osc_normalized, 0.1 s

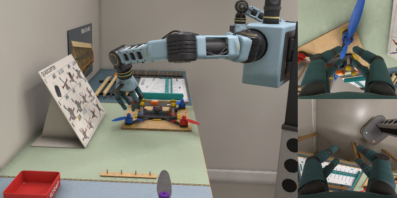R 326 -423 255, 0 0 -100, -70 71 0, 42, tips 19 -29 131, 19 29 131, -19 29 131, -19 -29 131. L 482 337 90, 1 -34 -94, 100 6 -1, 22, tips 19 19 131, 19 -19 131, -19 -19 131, -19 19 131. Base. Camera -367 1554 509, 51 -82 -26, -84 -54 2

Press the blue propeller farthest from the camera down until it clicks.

[0.000, 0.000, 0.000, 0.000, 0.000, 0.000, 0.25, 0.000, 0.000, 0.000, 0.000, 0.000, 0.000, 0.000, 0.000, 0.000, 0.000, 0.000, 0.000, -0.049, 0.027, 0.052, 0.029, 0.002, -0.014, 0.29, 0.000, 0.000, 0.000, 0.000, 0.000, 0.000, 0.000, 0.000, 0.000, 0.000, 0.000, 0.000, 0.000, 0.000, 0.000]
